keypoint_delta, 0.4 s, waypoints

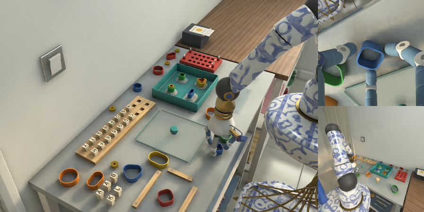R 217 841 799, 0 100 0, -100 0 -7, 47, tips 0 -32 147, 27 15 147, -27 16 146. Base. Camera 864, 1 64 77, 100 -2 0

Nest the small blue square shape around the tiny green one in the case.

R500505500496500499505500500t500500500i500500500m500500500 B500500500
